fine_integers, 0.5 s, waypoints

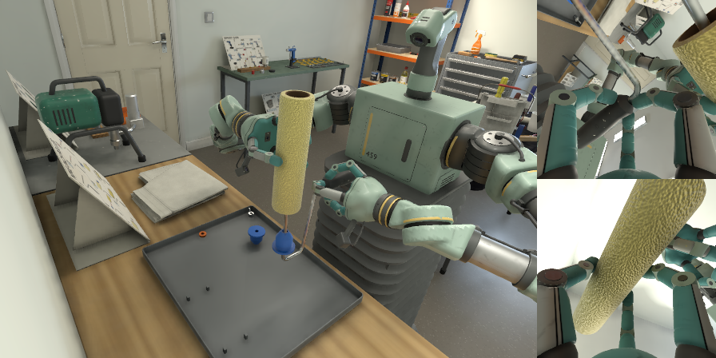R 467 19 384, 1 100 0, -100 1 -1, 56, tips 0 -50 146, 24 16 144, -23 16 144. L 372 13 289, 0 -99 -12, 97 -3 25, 23, tips 0 17 128, 21 -10 132, -16 -6 131. Base. Camera 874 413 654, -57 -65 -50, -78 63 6
46655,1851,38404,-12071,12114,11936,5555,0,-4980,14605,2404,1640,14419,-2343,1610,14423,37231,1300,28900,14190,10995,-9712,2257,0,1693,12842,2135,-974,13152,-1629,-627,13062,0,0,0

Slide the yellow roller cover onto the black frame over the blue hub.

46660,1808,33175,-12077,12127,11934,4056,0,-1786,13725,2431,-323,14020,-2457,-276,14008,37232,1311,32015,14176,10989,-9727,779,0,1437,12714,-265,-255,11460,445,-587,11762,10,12,1
